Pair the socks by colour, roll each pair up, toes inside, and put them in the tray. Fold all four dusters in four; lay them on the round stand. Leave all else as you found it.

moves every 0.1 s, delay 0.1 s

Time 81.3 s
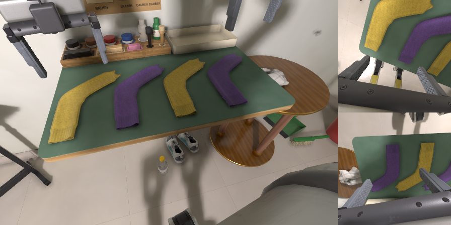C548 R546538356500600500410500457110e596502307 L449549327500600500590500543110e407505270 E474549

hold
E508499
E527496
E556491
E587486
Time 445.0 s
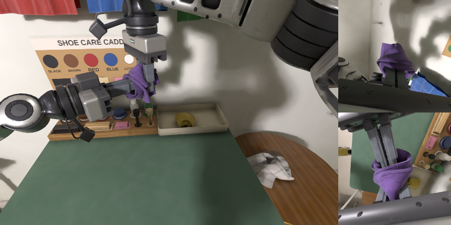C536 R485548345500600500443500582016e546508310 L480542342582500558442494582002e380542265 E492536

hold
hold
L501500501500500500510
L501500501500500500507
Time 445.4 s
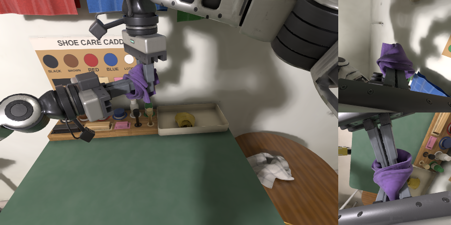C536 R485548345500600501442499582016e546508310 L480542342582500558442494582005e380542265 E492536

hold
L502499500500500500497
hold
R499500499499500500505 L501500501500500500506
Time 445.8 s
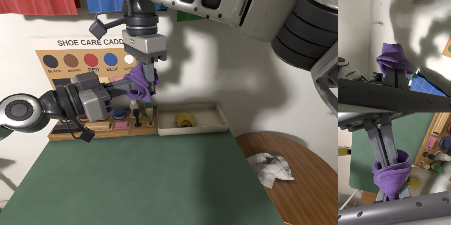C536 R485548345500600501442499582016e546508310 L480542342582500558442494581003e380541265 E492536

hold
R499501500500500500500
hold
R499500499
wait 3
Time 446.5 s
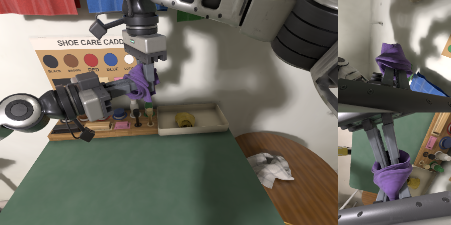C536 R485548345500600500442500582015e546508310 L480542342582500558442494581007e380541265 E492536

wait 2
R501500501
R504500503
R507500505
R509500507
R511500508
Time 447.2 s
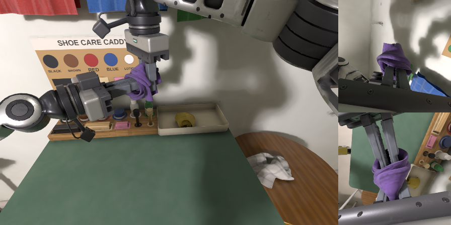C536 R486548346500600500442500582015e547508310 L481542342582500558442494581007e380541265 E492536

R512500509
R513500509
R512500508
R512500508
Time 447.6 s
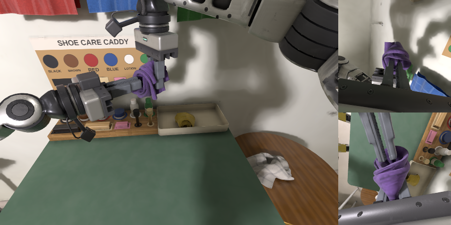C536 R492548350500600500442500582015e550509310 L481542342582500558442494581007e380541265 E492536

R512500509
R511500509
R510500507499500500500
R508500505
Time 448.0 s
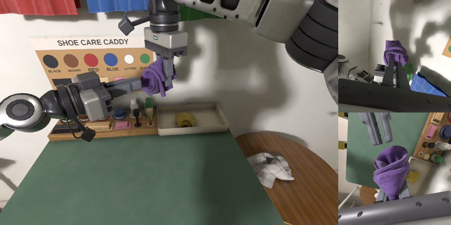C536 R497548354500600500442500582015e553509311 L481542342582500558442494581007e380541265 E492536

R506500504
hold
R501500501
hold
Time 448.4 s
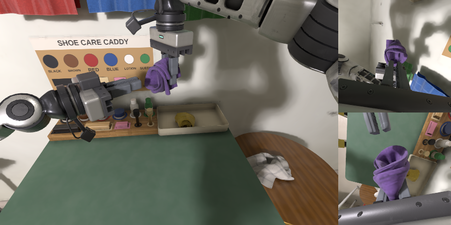C536 R499548355500600499442500582015e554510311 L481542342582500558442494581007e380541265 E492536

hold
hold
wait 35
R504500501501503500500
R509500503501507501500
